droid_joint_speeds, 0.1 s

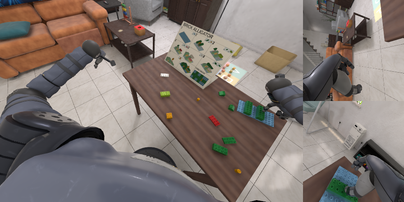R joints 67 46 -76 63 35 -99 120, 599 -520 56, 6 -17 -98, -21 -97 15, 56, tips 14 11 124, 23 82 126, 6 82 125, -10 40 66, -21 39 59. L joints 20 67 -15 104 25 -81 17, 513 560 142, -10 57 -82, -98 -18 0, 34, tips 15 -13 124, 15 -80 125, 6 -44 74, -10 -40 66, -21 -39 59. Torso joints 614. Base. Camera 115 26 572, 50 20 -84, 37 -93 0

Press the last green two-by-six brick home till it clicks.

[-0.03, -0.01, 0.00, -0.01, -0.01, 0.02, 0.02, 0.42, 0.000, 0.000, 0.000, 0.000, 0.000, 0.000, 0.000, 0.000, 0.000, 0.000, 0.000, 0.000, 0.000, 0.000, 0.000, 0.00, 0.00, 0.00, 0.00, 0.00, 0.00, 0.00, 0.65, 0.000, 0.000, 0.000, 0.000, 0.000, 0.000, 0.000, 0.000, 0.000, 0.000, 0.000, 0.000, 0.000, 0.000, 0.000, 0.000, 0.000, 0.000, 0.00]
